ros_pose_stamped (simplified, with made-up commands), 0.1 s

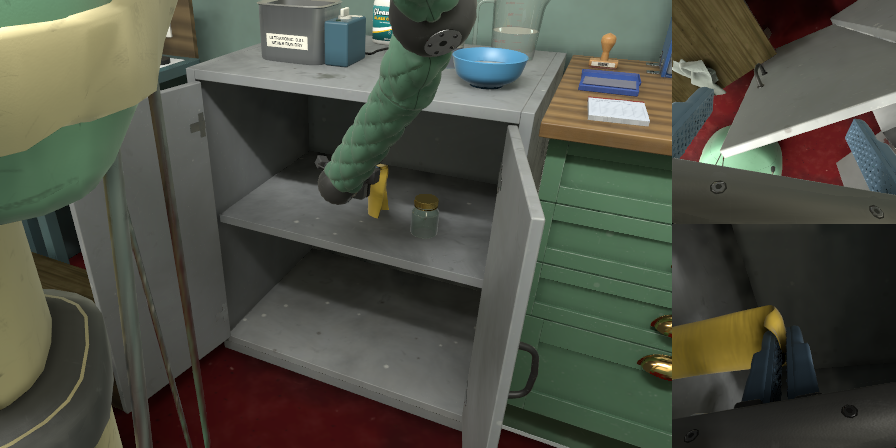R 791 -698 620, 69 -71 -16, 11 -12 99, 6. L 884 -83 937, 0 0 -100, 0 -100 0, 110. Camera -367 -189 1158, 82 -29 -49, -33 -94 0
right_pose: {position: {x: 0.7907, y: -0.6977, z: 0.6195}, orientation: {x: 0.707, y: 0.287, z: 0.244, w: 0.598}}
right_gripper: {position: 0.0065}
left_pose: {position: {x: 0.8837, y: -0.0828, z: 0.9374}, orientation: {x: -1.000, y: 0.000, z: 0.001, w: 0.001}}
left_gripper: {position: 0.1100}

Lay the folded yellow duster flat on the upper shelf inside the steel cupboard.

right_pose: {position: {x: 0.8158, y: -0.7233, z: 0.6118}, orientation: {x: 0.705, y: 0.285, z: 0.245, w: 0.602}}
right_gripper: {position: 0.0076}
left_pose: {position: {x: 0.8838, y: -0.0829, z: 0.9373}, orientation: {x: -1.000, y: 0.000, z: 0.001, w: 0.001}}
